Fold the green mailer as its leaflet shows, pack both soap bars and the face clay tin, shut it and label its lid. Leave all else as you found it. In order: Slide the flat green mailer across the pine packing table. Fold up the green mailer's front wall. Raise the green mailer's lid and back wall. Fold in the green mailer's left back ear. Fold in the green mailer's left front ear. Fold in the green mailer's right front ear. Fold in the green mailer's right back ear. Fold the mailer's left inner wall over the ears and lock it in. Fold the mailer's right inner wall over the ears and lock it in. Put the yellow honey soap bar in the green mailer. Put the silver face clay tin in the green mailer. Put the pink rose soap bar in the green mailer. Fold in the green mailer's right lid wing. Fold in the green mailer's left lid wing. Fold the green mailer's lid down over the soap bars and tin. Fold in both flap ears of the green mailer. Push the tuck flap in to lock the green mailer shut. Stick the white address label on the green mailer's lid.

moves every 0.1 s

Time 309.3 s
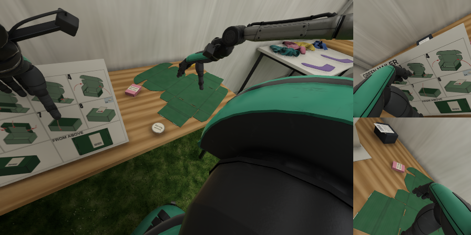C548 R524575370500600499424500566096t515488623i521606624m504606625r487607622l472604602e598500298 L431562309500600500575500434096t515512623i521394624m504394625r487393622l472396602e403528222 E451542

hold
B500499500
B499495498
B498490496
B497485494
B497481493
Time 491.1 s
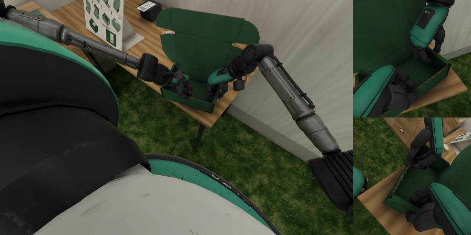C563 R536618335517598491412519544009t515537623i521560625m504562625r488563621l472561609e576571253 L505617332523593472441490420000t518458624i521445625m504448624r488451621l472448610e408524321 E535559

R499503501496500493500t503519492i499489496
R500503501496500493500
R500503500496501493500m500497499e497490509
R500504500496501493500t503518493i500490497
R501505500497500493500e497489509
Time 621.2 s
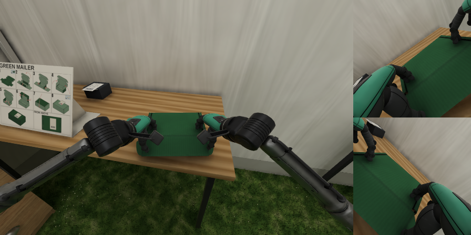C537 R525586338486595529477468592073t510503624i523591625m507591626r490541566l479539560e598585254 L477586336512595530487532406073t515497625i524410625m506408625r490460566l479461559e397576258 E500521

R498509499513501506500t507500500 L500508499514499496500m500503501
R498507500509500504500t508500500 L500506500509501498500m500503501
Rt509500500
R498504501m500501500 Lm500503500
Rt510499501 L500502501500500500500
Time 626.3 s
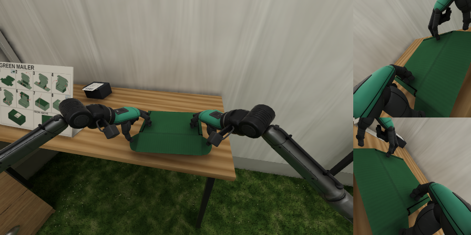C537 R524586341487595528444470578072t515503624i523591625m506591625r490541566l479539560e599583257 L466585345515596524438528427072t515497625i524410625m506410626r490460566l479461559e389567255 E500521

R506505505510486501500 L495504505510515498500
R505506504512488504500 L495505504510514496500
R503507503511490506500 L495505504510512494500
R502506503508494507500 L497505503510509493500
R500506503505497507500 L499506503507506492500e498505492
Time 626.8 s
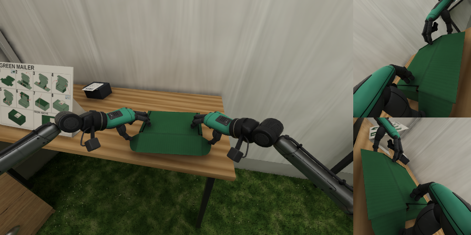C537 R525588344474587542434453558073t515503624i524591625m506591625r490541566l479539560e605583249 L465587348529589536426545450072t515497625i524410625m506410626r490460566l479461559e387568250 E500521

R498505502503499507500 L501505503504503492500
R497504502503500507500 L502504502502501493500
R497504502502500507500 L503504501502500493500
R497504501502500506500 L503503501502499493500
R497503501501500504500 L503503501501500494500
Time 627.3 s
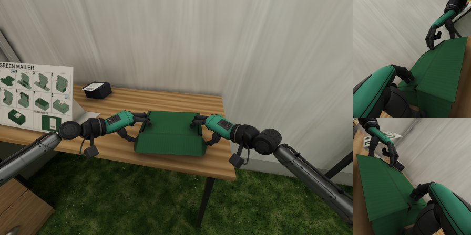C537 R524589345463581546440442555073t515503624i523590625m506591625r490541566l479539560e604585245 L466589349542582540432557454072t515497625i524410625m506410626r490460566l479461559e387572248 E500521

R498502500501500502500 L502502500501500496500
Ri501500500
L500500500500500499500
hold
hold
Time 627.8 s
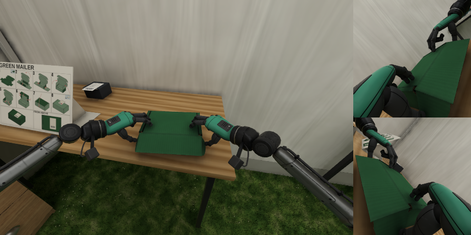C537 R524590345462580547441440554073t515503624i524591625m506591625r490541566l479539560e604586244 L467589349545580540434560454072t515497625i524410625m506410626r490460566l479461559e388573247 E500521

R498496500 L501496499
R497491499 L502490498500500501500
R497486498 L503486498
R497485497499501499500 L503486497500500501500
R497485498499501498500i499500500 L503486497500500501500
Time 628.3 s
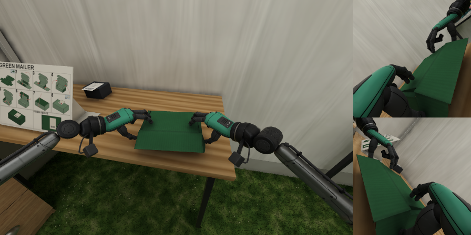C537 R522585344463580546441441555074t515502624i524591625m506591625r490541566l479539560e604585246 L468585348544580540434559454073t515497625i524410625m506410626r490460566l479461559e387571248 E500521

R497485499499500498500t500502501 L503485498499500502500
R497485500499500498500 L503485499499500503500
R497485500499500497500 L503485500499500503500
R496485501 L503485500500500502500
R497484501499500498500 L503485501500500502500
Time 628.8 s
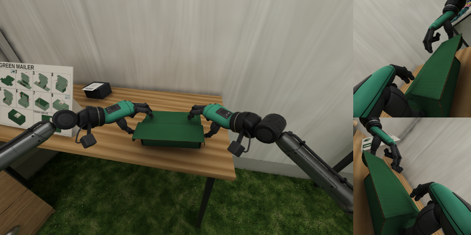C537 R521577344466583545439444556073t515503625i523591625m506591625r490541566l479539560e603583251 L469577347540583539431556453073t515497625i524410625m506410626r490460566l479461559e386567250 E500521

R497485502499500498500 L503485502499500502500t500499499
R498485502499500498500t501502500 L503485502499500502500
R497489502t501502499 L503489501500500501500
R496493501 L504493500
R495497500501500501500 L505496500501500499500t501499501
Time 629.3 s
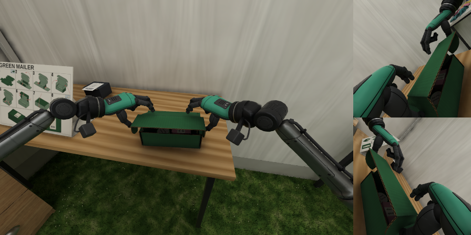C537 R519571345468584544437447557072t515504624i523591625m506591625r491541566l479539560e601581256 L470571348538584539430553453072t514497624i524410625m506410626r490460566l479461559e387566254 E500521

R495498500t501500500 L505498499501500498500
R496499500501500502500 L505500499500500498500
R496499500 L504500499500500498500
hold
R499500499
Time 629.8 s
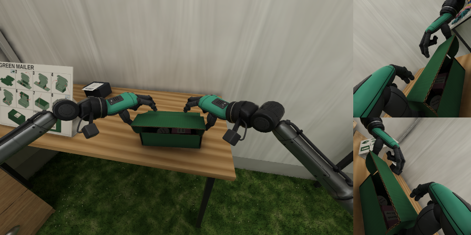C537 R517571345467583545438445556073t514503624i523591625m506591625r490541566l479539560e600582256 L473571348540583539431556453072t514497624i524410625m506410626r490460566l479461559e388566254 E500521

Lt502499500
hold
R500500500t502501501
R499501500500500499500 L501501500500500501500
R499503500499500498500 L501503500499500503500
